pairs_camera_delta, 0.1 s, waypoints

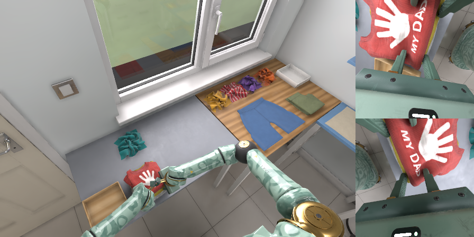R -73 323 952, -34 44 83, -48 -84 24, 40. L -155 367 914, -10 32 94, 56 80 -21, 40. Base. Camera 1049, 5 -61 -79

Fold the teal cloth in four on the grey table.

R: position x=+1 y=+2 z=-2 rotation rx=-2.6 ry=+0.6 rz=-1.4 | L: position x=+1 y=+2 z=-3 rotation rx=-2.3 ry=+1.8 rz=-0.7 | base forward=+0 left=+0 turn_left=+0.0
